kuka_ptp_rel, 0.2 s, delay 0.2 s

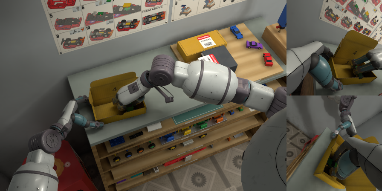R joints 80 22 -65 95 63 -62 -34, 706 135 827, 26 1 -96, -2 100 0, 23, tips 21 36 153, 30 81 154, 6 78 154. L joints 34 51 -17 101 90 -35 22, 703 273 828, 8 -82 -57, -100 -7 -4, 89, tips 22 -4 154, 30 -113 155, 6 -113 154. Torso joints 444. Base. Camera 62 267 1863, 53 -16 -83, -28 -96 0

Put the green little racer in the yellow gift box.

R: GRIP(26.5)
R: SET_index({index_x 0.1, index_y 1.0, index_z 0.3})
R: SET_middle({middle_x 0.0, middle_y 1.1, middle_z 0.0})
L: GRIP(73.2)
L: SET_thumb({thumb_x 0.0, thumb_y -2.0, thumb_z 0.0})
L: SET_index({index_x -0.5, index_y 0.9, index_z 0.0})
L: SET_middle({middle_x 0.0, middle_y 1.0, middle_z 0.0})
